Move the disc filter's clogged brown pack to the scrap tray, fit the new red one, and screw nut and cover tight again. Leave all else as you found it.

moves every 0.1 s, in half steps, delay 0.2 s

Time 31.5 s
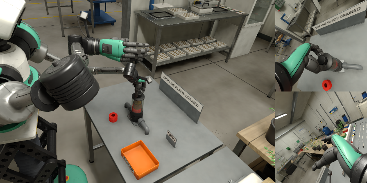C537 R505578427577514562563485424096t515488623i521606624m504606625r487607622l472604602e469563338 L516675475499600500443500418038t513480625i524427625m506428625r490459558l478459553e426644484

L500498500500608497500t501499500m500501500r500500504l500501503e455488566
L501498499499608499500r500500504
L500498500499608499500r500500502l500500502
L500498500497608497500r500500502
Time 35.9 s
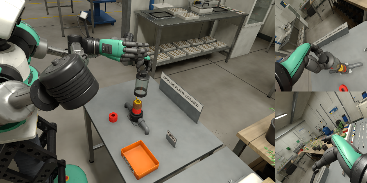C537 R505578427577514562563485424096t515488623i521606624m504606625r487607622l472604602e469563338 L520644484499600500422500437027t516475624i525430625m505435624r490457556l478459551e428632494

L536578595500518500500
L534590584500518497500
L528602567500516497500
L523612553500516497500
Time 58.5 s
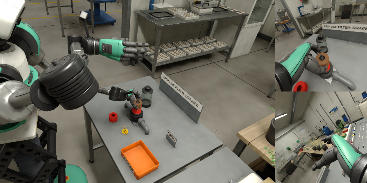C537 R505578427577514562563485424096t515488623i521606624m504606625r487607622l472604602e469563338 L515694475548587505481516403048t516485624i523422626m506422625r490459565l478461559e408661480

L500498503t502464489i498521495m500518495r500500497
L500480503t502468491i499519496m500516496l500500498
L501458501501500499500t501473493i499515497m500513497r500500497l500500498e505492511
L500436500t501477495i499511498m500509498l500500498
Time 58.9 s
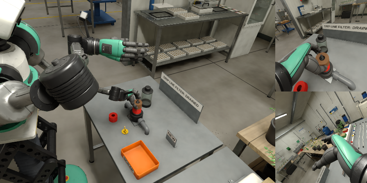C537 R505578427577514562563485424096t515488623i521606624m504606625r487607622l472604602e469563338 L515694475548588505481516403046t515484624i524423625m506424624r490459561l479460555e408661480

L499430499t501481497i499509499m500507499r500499497l500499498
L502434490500502500500t501484498i499508499m500506499l500499498
L502446473500506500500t502486498i499507499m500505499r500499498
L505468445500510500500t502487498l500499499
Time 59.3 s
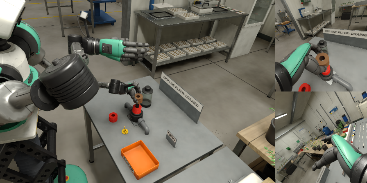C537 R505578427577514562563485424096t515488623i521606624m504606625r487607622l472604602e469563338 L515681475549587506481517403047t514485624i524423625m506423625r490459558l479460553e409659481

L507492415500516500500t502484498i499508499m500507499r499499499l500499499e516498473
L509508394500524500500t502479497i498511499m500509498e515500469
L511518381500530500500t502476495i498512498m500510497r499499499e512502463
L509526377500534500500e509504463
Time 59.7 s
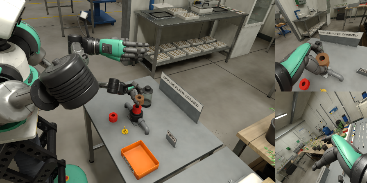C537 R505578427577514562563485424096t515488623i521606624m504606625r487607622l472604602e469563338 L516676460549587501472517406048t515485624i524423625m507423625r490458556l478458551e413658478

L509532377499536499500t502477496e508504465
L509540380499538499500e506502466
L509546383500540500500
L509554386500540500500t502478496i499511498m500509498e513494471
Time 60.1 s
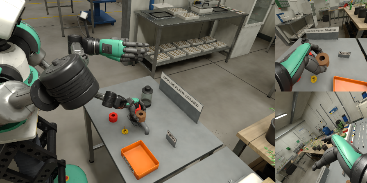C537 R505578427577514562563485424096t515488623i521606624m504606625r487607622l472604602e469563338 L518682433548587488449517416047t515485624i524423625m507423625r489457556l478458551e415659470

L511564390499536499500e531478484
L509578403499532499500t502479496e544464491
L507588424497528500500e544462485
L504590455499518501500e533470482
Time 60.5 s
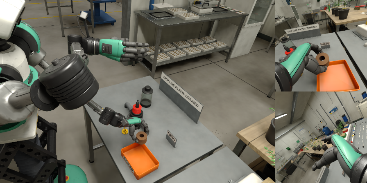C537 R505578427577514562563485424096t515488623i521606624m504606625r487607622l472604602e469563338 L520695408543587476428517433047t515485624i524423625m507423625r489457556l478458551e419656464

L502584482499510501500e517486478
L501570496e503498475
L499552501500502500500
L499532501
